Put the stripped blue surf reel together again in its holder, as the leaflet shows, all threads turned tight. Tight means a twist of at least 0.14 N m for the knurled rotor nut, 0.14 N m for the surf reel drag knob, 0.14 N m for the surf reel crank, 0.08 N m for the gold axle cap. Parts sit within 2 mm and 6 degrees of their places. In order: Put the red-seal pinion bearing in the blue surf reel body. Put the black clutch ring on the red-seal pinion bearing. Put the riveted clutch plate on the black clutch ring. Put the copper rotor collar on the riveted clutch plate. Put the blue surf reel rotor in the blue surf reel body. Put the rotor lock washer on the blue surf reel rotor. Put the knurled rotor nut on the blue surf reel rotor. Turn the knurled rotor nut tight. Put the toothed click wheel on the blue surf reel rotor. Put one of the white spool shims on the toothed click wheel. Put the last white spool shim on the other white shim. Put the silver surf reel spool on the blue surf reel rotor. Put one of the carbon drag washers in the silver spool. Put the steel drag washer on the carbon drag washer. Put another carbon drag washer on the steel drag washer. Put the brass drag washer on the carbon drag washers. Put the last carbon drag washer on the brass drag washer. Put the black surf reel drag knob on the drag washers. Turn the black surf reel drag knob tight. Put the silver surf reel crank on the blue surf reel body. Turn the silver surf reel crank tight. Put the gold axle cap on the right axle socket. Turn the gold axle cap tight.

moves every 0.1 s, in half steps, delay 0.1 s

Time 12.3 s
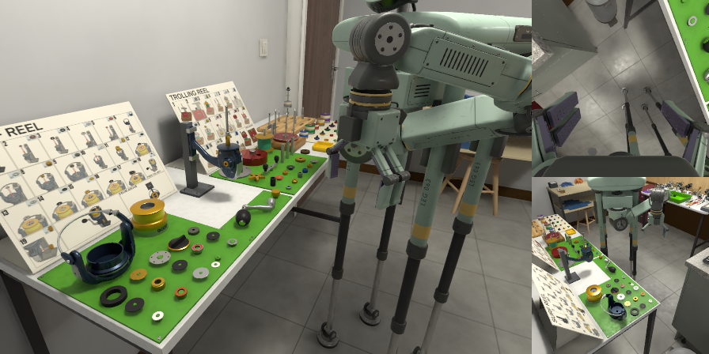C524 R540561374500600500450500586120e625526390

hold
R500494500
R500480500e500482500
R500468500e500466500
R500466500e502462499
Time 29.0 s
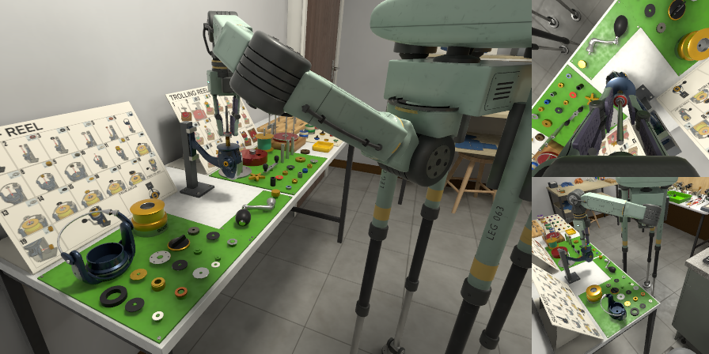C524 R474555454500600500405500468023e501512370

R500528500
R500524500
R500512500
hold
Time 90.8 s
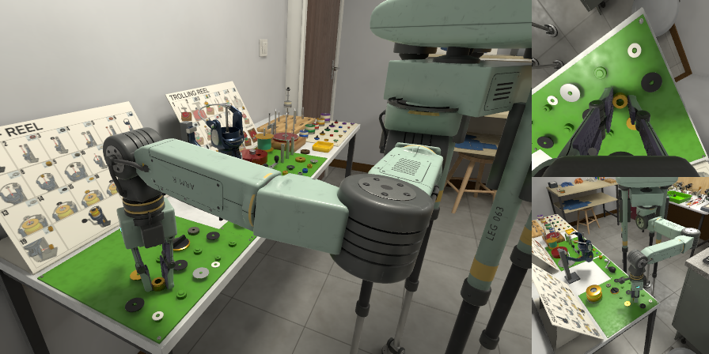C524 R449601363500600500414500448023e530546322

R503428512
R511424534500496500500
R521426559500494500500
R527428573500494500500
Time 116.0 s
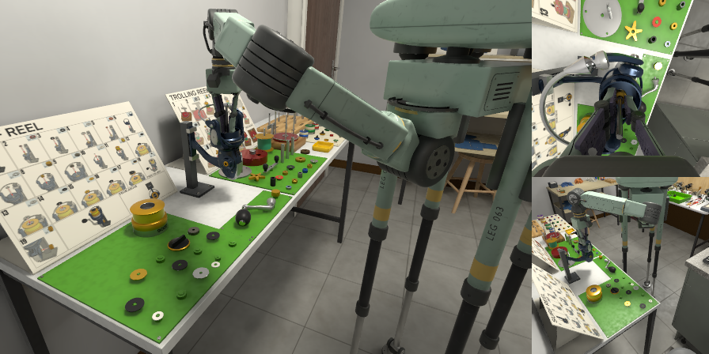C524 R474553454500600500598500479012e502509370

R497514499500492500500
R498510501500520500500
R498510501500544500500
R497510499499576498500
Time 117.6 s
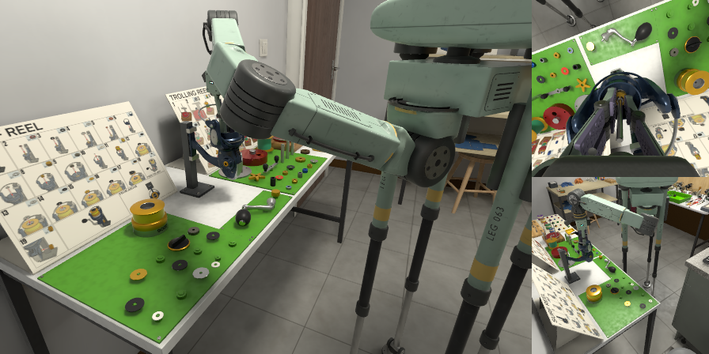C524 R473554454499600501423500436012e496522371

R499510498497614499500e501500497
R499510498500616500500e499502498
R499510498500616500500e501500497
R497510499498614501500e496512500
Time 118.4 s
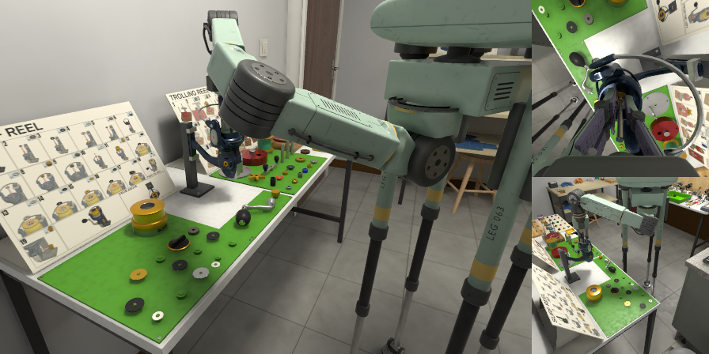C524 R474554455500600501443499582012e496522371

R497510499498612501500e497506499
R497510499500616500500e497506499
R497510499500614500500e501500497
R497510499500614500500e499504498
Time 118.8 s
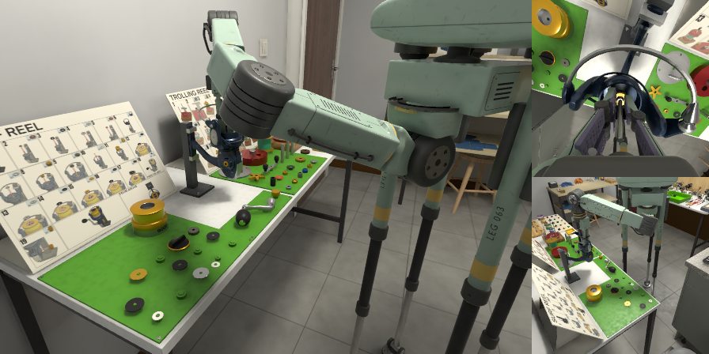C524 R474554454500600500523500597012e495522371

R497510499500610500500e494518501
R497510499500588500500
R497510499500562500500
R498510501500534500500
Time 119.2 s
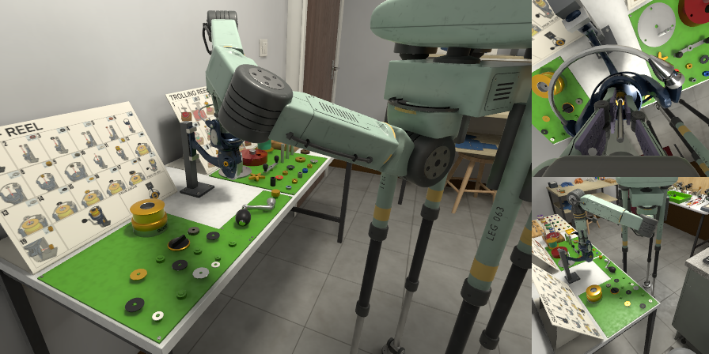C524 R474554454500600500584500555012e495524372

hold
hold
R498502501
R500496500500498500500
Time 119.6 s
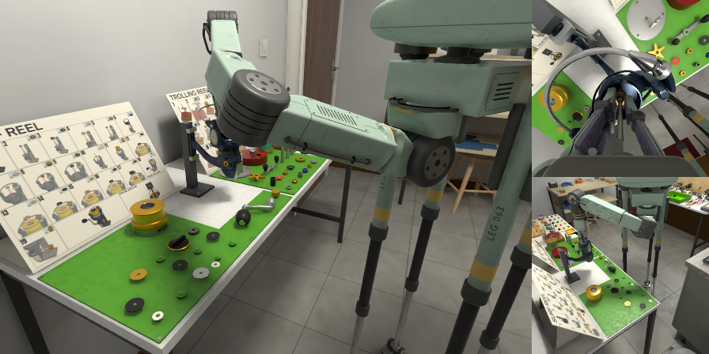C524 R474554454500600500591500542012e494525372

R500496500500480500500
R502496499500458500500
R500498500500428500500
R498500501500402500500
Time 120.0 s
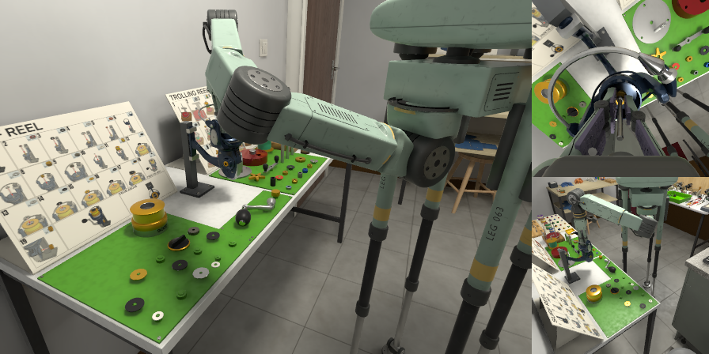C524 R474554454500600500583500556012e495523372

R498500501500390500500
R500500500500390500500
R500500500500390500500
R498500501500388500500e512480497
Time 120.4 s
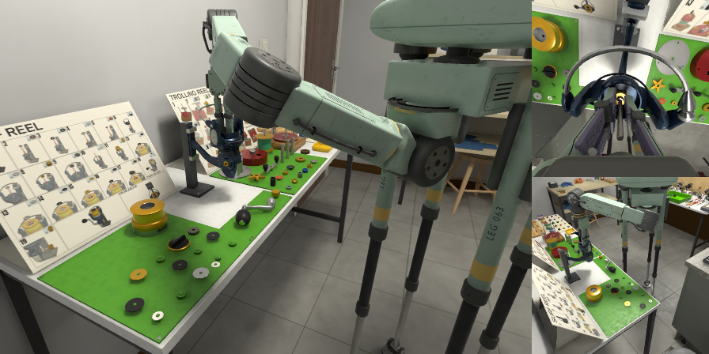C524 R474554454500600500521500598012e498516371

R498500501500388500500e508486498
R500500500500386500500e501500497
R499500498500390500500e499502498
R499502498500388500500e497506499
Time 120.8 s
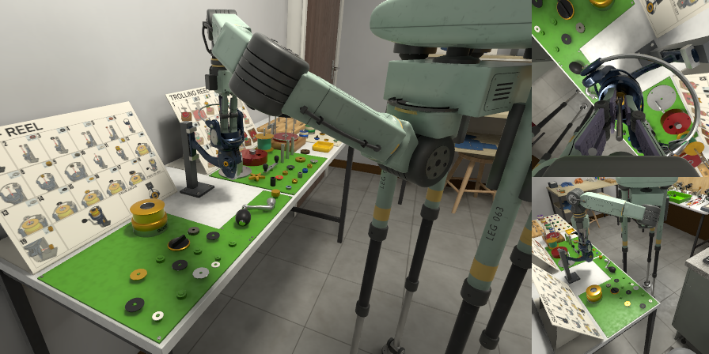C524 R473554454500600500442500581012e500513370

R499500498500388500500e503498497
R500500500500388500500e501500497
R500500500500386500500e497504499
R500500500500390500500e501500497
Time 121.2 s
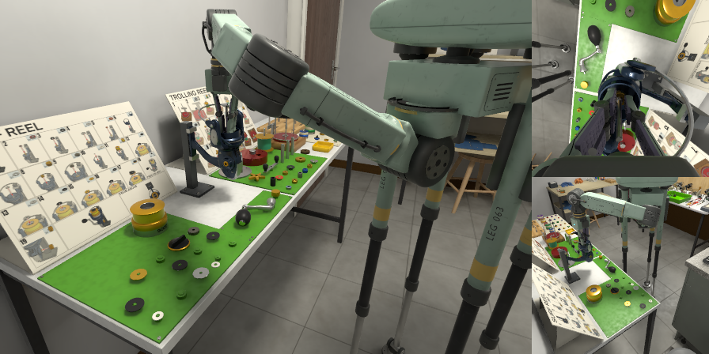C524 R473554454500600500401500511012e500513370

R502500499500388500500e502498499
R502500499500388500500e502496499
R499500498500386500500e497506499
R499500498500390500500e502498499
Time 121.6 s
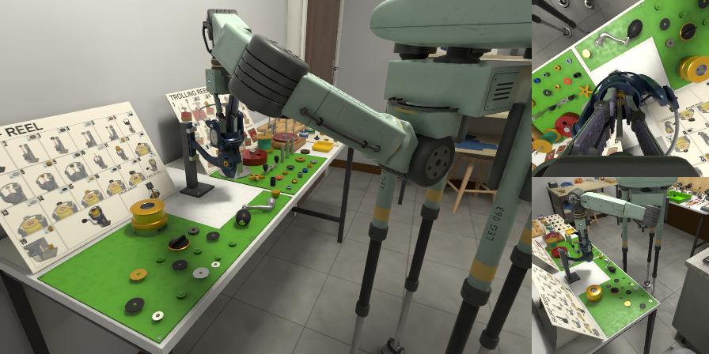C524 R473554454500600500425500434012e500512370

R502502499500388500500e500500500
R502500499500390500500e504492500
R500500500500390500500e500500500
R500500500500386500500e500500500
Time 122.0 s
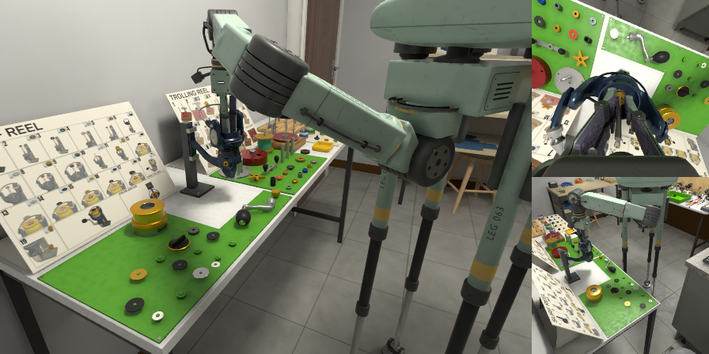C524 R474554454500600500497500400012e501512370

R501500502500386500500e498502501
R503500501500390500500e496506502
R501500502500390500500e498502501
R500500500500394500500
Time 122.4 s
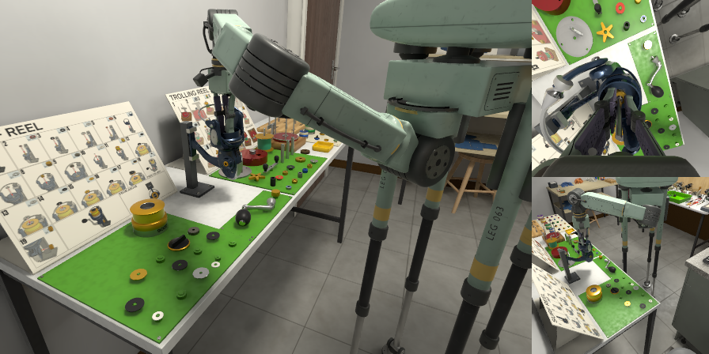C524 R474554454500600500573500431012e500513370

R500500500500412500500
R500502500500440500500
R498508501500470500500
R498514501500494500500
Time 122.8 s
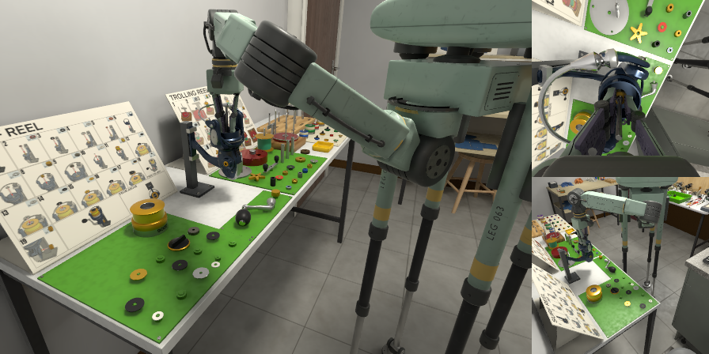C524 R474554454500600500599500489012e503508370

R498512501500520500500
R497512499499544498500e484530499
R497512499499576498500
R497512499500600500500
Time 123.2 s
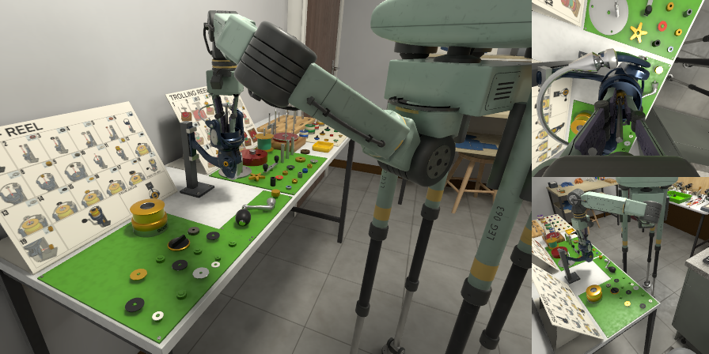C524 R474554454500600500598500478012e502510370

R498512501500610500500
R498512501499614498500
R500512500499616498500e483536501
R499512498500616500500
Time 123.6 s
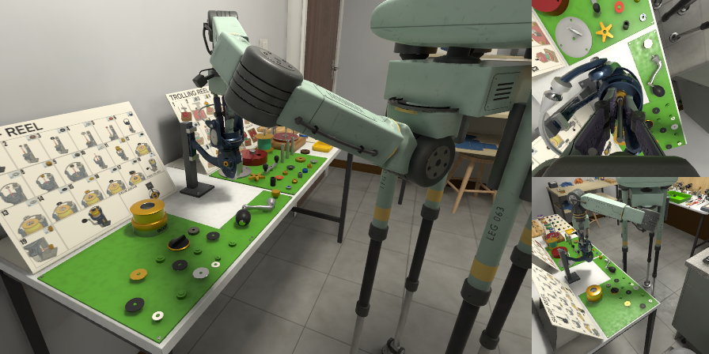C524 R473554454500600500555500417012e498517371

R499512498500612500500e491520500
R499512498499616498500e496512500
R499512498497614499500e496512500
R499512498497614499500e499506498
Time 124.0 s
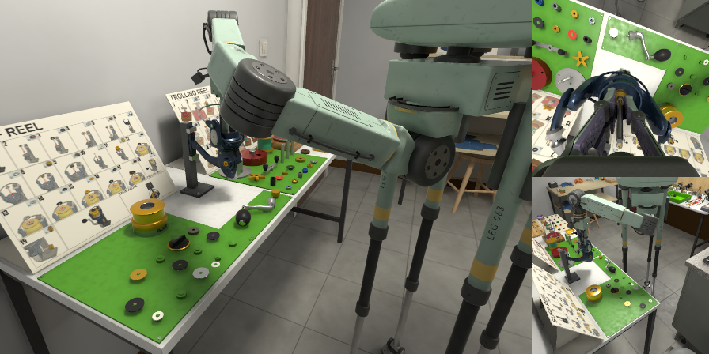C524 R473554454499600501474500403013e496521371

R499512498498614501500e499504498
R498512496500616500500e502500495
R498512496497616499500e499504498
R498512496497612499500e500500500
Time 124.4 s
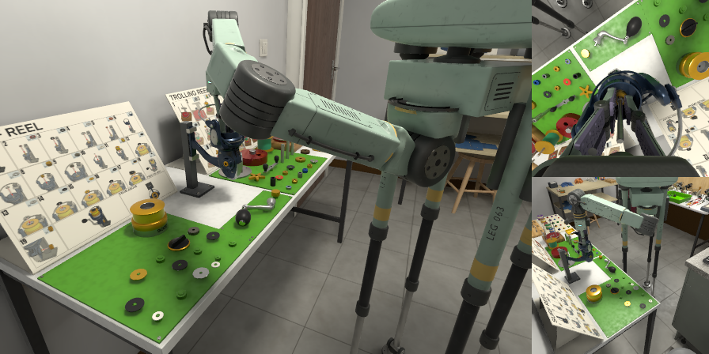C524 R473554455500600501411500454013e496521371

R498512496498612501500e496512500
R498512496498614501500e500504496
R497512497498614501500e497506499
R497512497498614501500e501500497
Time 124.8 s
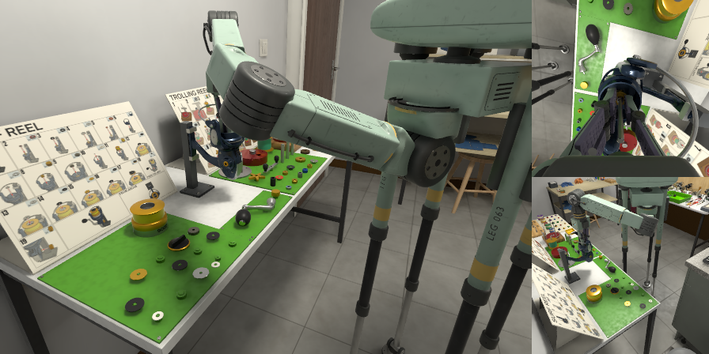C524 R474554455500600501406500534012e496521371

R497512497500614500500e499506498
R497512497500616500500e498508496
R495518498498614501500e497510497
R495524498498616501500e498506496
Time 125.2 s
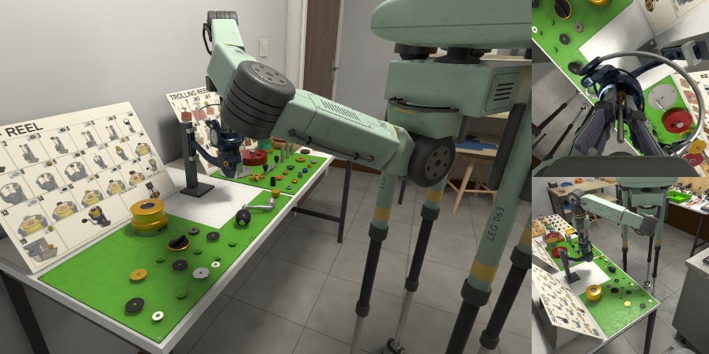C524 R474554454500600501462500592012e496522371

R493532499500614500500e497512495
R491538500500616500500e498512492
R491538500500614500500e497514495
R491538500499610498500e490530498
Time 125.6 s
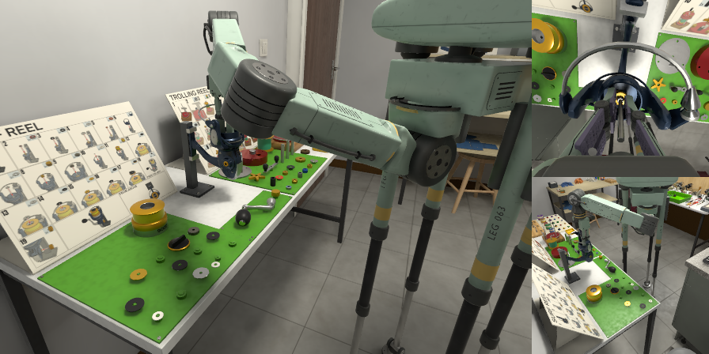C524 R474554454500600501543500590013e496521371

R493538499499590498500e487538500
R493538499500564500500
R493538499498536501500
hold
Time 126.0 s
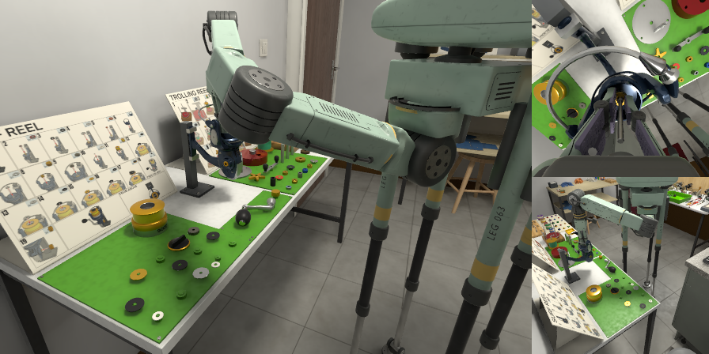C524 R474554454500600501588500548013e494524372

hold
R495526498499504498503
R497510497
R499482498
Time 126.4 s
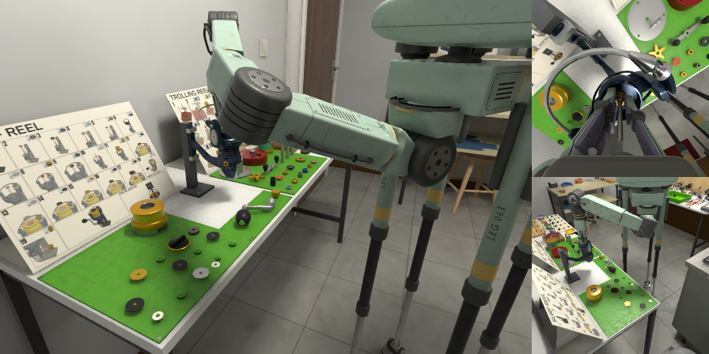C524 R474554454500600500591500542013e494524372

R499448498
R502414499
R502404499500500500519
R497422495500496500500
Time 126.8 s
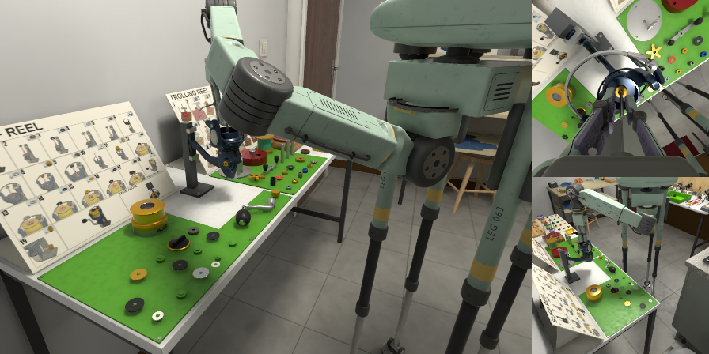C524 R473544454500600500591500542016e496519374

R495450485500488500500
R487476466500474500500
R481492449500460500500
R475500432500446500500
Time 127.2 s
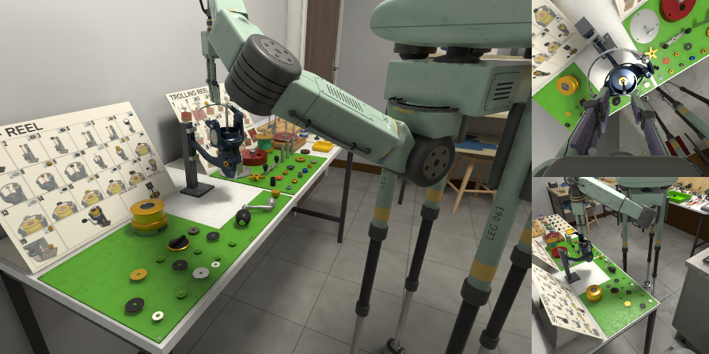C524 R472532450500600500586500551035e498513375

R471506423500436500500
R471524423498432501500
R475544432498432501500e530504440
R481568440500432500500e528514441
